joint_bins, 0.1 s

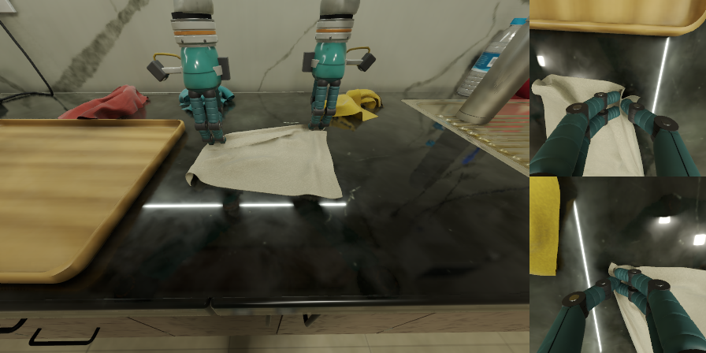R joints 85 30 -74 53 87 -85 -141, 574 -119 871, -5 -1 -100, -100 -1 5, 0, tips 0 -6 145, 12 4 146, -12 3 146. L joints 85 38 -80 76 -89 80 55, 511 97 871, -5 -2 -100, 100 0 -5, 0, tips 0 12 146, 12 -5 147, -12 -3 146. Torso joints 486. Base. Head 0 42. Camera 192 0 1050, 74 0 -67, 0 -100 0

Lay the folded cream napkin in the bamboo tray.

128 128 128 127 128 128 127 1 128 128 128 128 128 128 128 128 128 128 128 128 128 128 128 128 0 128 128 128 128 128 128 128 128 128 128 128 128 128 128 128
